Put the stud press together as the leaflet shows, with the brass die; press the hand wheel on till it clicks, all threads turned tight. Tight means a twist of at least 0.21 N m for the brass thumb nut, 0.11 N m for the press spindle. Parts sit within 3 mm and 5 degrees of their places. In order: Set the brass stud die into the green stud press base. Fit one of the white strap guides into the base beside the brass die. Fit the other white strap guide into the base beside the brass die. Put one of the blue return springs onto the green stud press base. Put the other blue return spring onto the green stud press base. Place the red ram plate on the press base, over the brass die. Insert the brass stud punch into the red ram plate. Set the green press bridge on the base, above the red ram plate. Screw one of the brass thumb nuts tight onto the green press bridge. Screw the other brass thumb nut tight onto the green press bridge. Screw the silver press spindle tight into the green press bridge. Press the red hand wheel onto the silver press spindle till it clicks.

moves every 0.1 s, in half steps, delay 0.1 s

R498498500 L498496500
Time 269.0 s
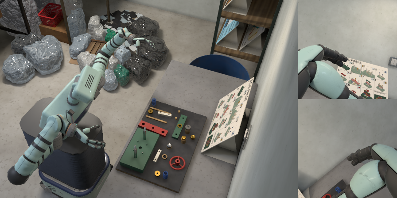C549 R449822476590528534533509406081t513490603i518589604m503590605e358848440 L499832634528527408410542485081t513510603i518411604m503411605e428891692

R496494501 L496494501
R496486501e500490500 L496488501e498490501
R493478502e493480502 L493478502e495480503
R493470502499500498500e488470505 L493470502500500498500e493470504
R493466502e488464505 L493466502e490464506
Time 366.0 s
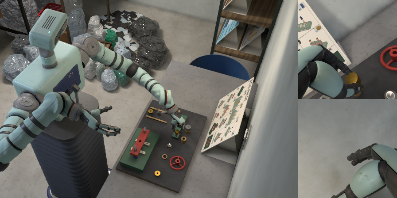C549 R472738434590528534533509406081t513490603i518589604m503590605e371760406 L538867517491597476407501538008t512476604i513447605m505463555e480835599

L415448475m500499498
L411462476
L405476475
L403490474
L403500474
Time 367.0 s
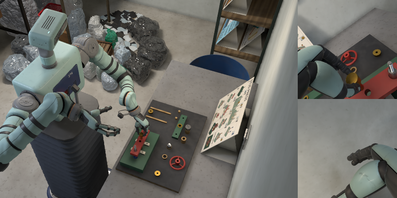C549 R472738434590528534533509406081t513490603i518589604m503590605e371760406 L494861504491597476407501538009t512476604i513447605m505462553e468847593

hold
hold
hold
L500498502500500502500t503485496
L501500502499500504500
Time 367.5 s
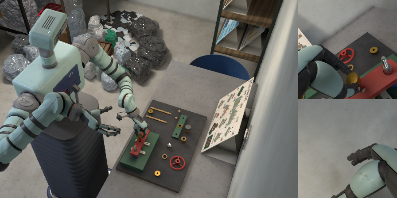C549 R472738434590528534533509406081t513490603i518589604m503590605e371760406 L494862504490597476408500538009t512476604i513447605m505462553e467847593

L501504504
L501506504498500501500
L500508502
L500506502
L499502504
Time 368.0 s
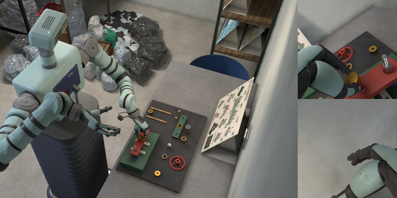C549 R472738434590528534533509406081t513490603i518589604m503590605e371760406 L494865504488596475408499538008t514475604i513447605m505462553e467848594

hold
hold
L498508501
L498518501
L500520502
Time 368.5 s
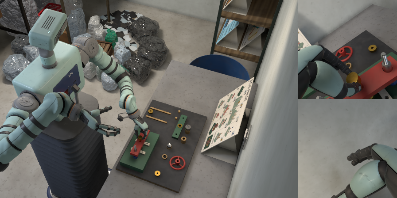C549 R472738434590528534533509406081t513490603i518589604m503590605e371760406 L494867504488596475408499538008t514475604i513447605m505462553e466848595

L500518502
L499514504
L499510504
hold
L498498501
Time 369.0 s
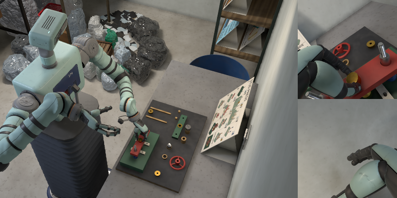C549 R472738434590528534533509406081t513490603i518589604m503590605e371760406 L494872504488596475408499538008t514475604i513447605m505462553e465848596

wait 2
L500498502t500489497i502511497
Lt500496499i501504499
Lt500501500i500499500
Lt500501500i500499500
Lt500502500i499498500
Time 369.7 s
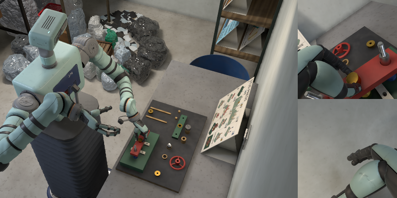C549 R472738434590528534533509406081t513490603i518589604m503590605e371760406 L494872504488596475408499538012t514478605i513445606m505462553e465849596

Lt500502500i500498500
Lt500505500i500494500m500500501
Lt500506500i500491500m500500503
Li500491500m500500505
Lt499503500i500496500m500500505
Li500501500m500500505
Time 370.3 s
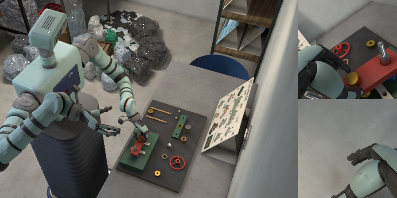C549 R472738434590528534533509406081t513490603i518589604m503590605e371760406 L494872504488596475408499538022t513484605i513435606m505462557e465849596

Lm500501504
L500494502m500501504
L502478507
L510462509500498498500
L538470511503492495500
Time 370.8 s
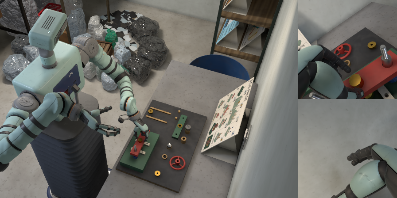C549 R472738434590528534533509406081t513490603i518589604m503590605e371760406 L495868505489596475407499538021t513484605i513437606m505463562e466848596

L569484513507484489500
L588492517508480483500
L597496524509478482500e529478493
L594498535511476482500e527478500
L589498547511476480500e521480505
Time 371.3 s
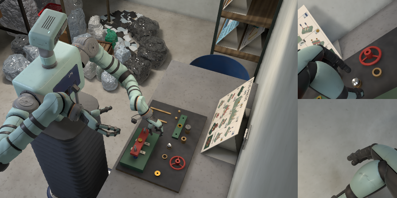C549 R472738434590528534533509406081t513490603i518589604m503590605e371760406 L517866510504598481403508522021t513484605i513437606m505463562e472844593

L587500558509476480500e517484516
L580504567509476480500e511488521
L568516574509476480500e504492526
L559528578509476482500
L548540580511476482500
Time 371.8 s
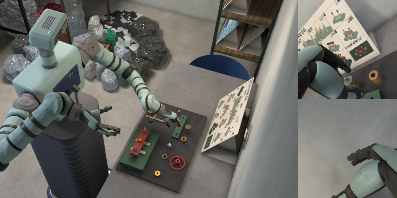C549 R472738434590528534533509406081t513490603i518589604m503590605e371759406 L541870529526597495403526500021t513484605i513437606m505463562e475840600

L538546579511478482500
L527538566508484485500
L519528548505488489500e495500513
L508514527504492493500e501498506
L502502509
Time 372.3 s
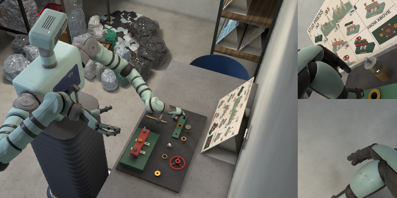C549 R472738434590528534533509406081t513490603i518589604m503590605e371759406 L549879544536593505408537488021t513484605i513437606m505463562e473841604

hold
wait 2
Lt500503501i501496501m500500504
Lt500511501i501488501m499498517
L498498501t500519500i503482500m499481535
Lt500522498i506478498m500454538
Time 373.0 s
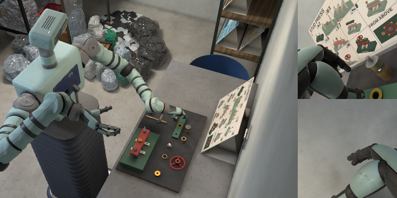C549 R472738434590528534533509406081t513490603i518589604m503590605e371760406 L549879545537593506408537488031t512490606i513430607m505464573e473841604

Lt500517497i505486498m500454525
Lt500510498i504491498m501464508
Li502497499m501483500
hold
hold
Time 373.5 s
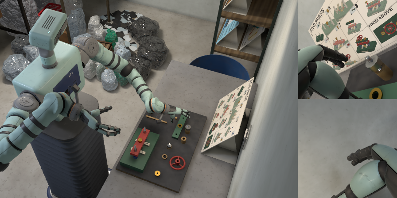C549 R472738434590528534533509406081t513490603i518589604m503590605e371760406 L549879545537593506408537488081t512511603i519411604m505412605e473841604

L503500503t500498501i500504501m500502500
L508504502t500493501i500510501m500508500
L508506502498500500500t500488501i500515501m500512500
L508506502t500488501i500512500m500512500
L510506502i500510500m500512500
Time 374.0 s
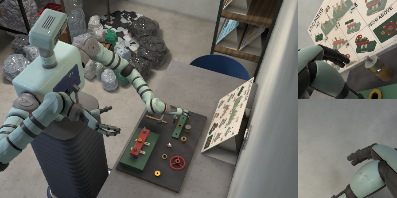C549 R472738434590528534533509406081t513490603i518589604m503590605e371760406 L550880545537593505408537488074t512506604i520421606m505418605e473840604

L508506502t500494499i500504500m500505500
L508504502t500496498i500504500m500505500
L508504502t500499500i500501500m500501500
L508506502t500498501i500504500m500505500
L508508502t500498500i500501500m500502500
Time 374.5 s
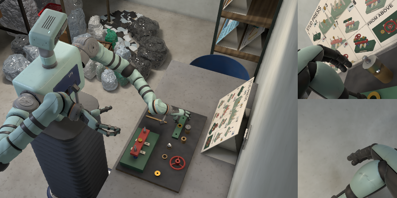C549 R472738434590528534533509406081t513490603i518589604m503590605e371760406 L553883545537593505408537488052t512494605i520430605m505429605e475840602

L508508502
L505510503t500499499
L501514502t500501500
L501518502t500495500i500503500m500503500
L500518500t500498500i500499500m500499500
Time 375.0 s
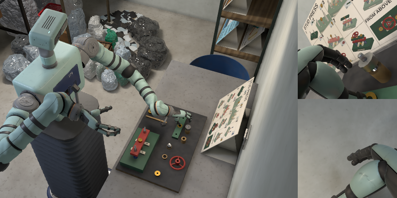C549 R472738434590528534533509406081t513490603i518589604m503590605e371760406 L555886545537593505408537488049t513493605i520431605m505431605e475840601

L498514501m500499500
L500506508
L504502515
L507498520
L509496523
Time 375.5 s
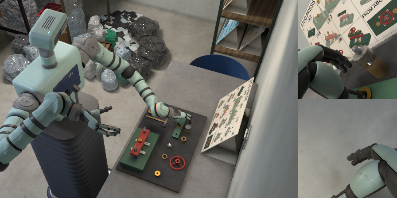C549 R472738434590528534533509406081t513490603i518589604m503590605e371760406 L556890547537593505408537488048t515491605i520431605m505431605e475840601

L512498528
L511500530500500500500t494497500e508488516
L511500530
L510500525t491495500
L507500520t491494500
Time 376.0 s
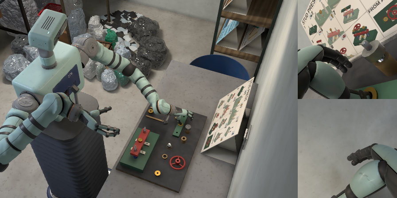C549 R472738433590528534533509406081t513490603i518589604m503590605e371760406 L559890552537593504408537487051t519495605i520431605m505431605e476838604

L503498511t490493499
L501488506t489493499
L498476501t490493499
L496468499
L497468497t501500500
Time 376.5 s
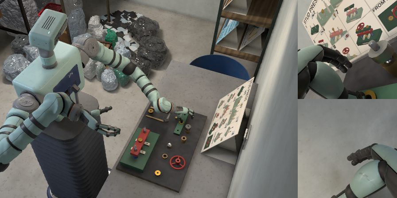C549 R472738434590528534533509406081t513490603i518589604m503590605e371760406 L559887553537593505408537487045t508488604i520431605m505431605e476837606

L498480500t505503501
L498490500t506503501
hold
Lt502501500
L498498501500502500500
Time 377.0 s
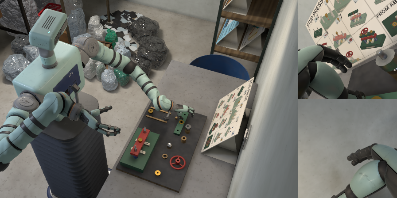C549 R472738434590528534533509406081t513490603i518589604m503590605e371760406 L559883552537593505408537487047t512490605i520431605m505431605e476837606

L496498501499506504500
L491496502500510508500
L487494501501518513500
L485494501502524517500
L484494500501528521500
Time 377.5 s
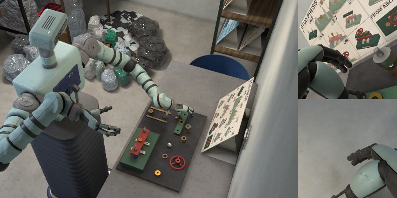C549 R472738434590528534533509406081t513490603i518589604m503590605e371760406 L557883552532595503405532496047t513490605i520431605m505431605e477835609

L484496500503528521500e518460527
L484496498503528521500
L485494501501530521500
L485494501501528521500
L486494499501526521500
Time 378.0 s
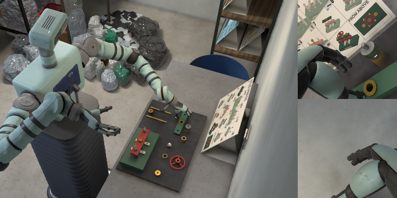C549 R472738434590528534533509406081t513490603i518589604m503590605e371759406 L553883552513599499403513522047t513490605i520431605m505431605e481825616

L487496501502522517500
L490494500502514511500
L494494501501506506500
hold
hold
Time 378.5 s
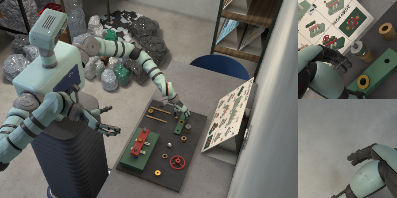C549 R472738434590528534533509406081t513490603i518589604m503590605e371759406 L550883552500600500408500538047t513490605i520431605m505431605e484819618

hold
L502512499
L507526498
L507530498
L504530499
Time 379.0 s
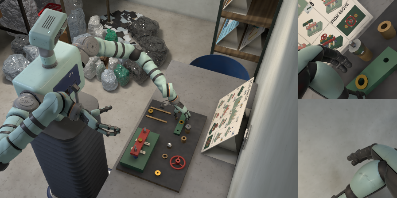C549 R472738434590528534533509406081t513490603i518589604m503590605e371759406 L551887551500600500408500538047t513490605i520431605m505431605e484822615

L504526501
L500524500
L498520501
L498516501
L500508500
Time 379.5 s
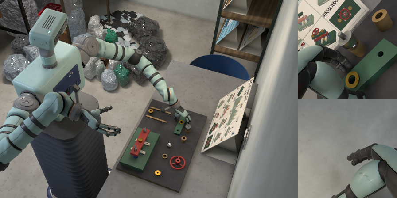C549 R472738434590528534533509406081t513490603i518589604m503590605e371759406 L552894551500600500408500538047t513490605i520431605m505431605e484825612

hold
hold
L498496501
Lt500497500i500503500m500503500
Lt500495500i500505500m500505500
Lm500505500
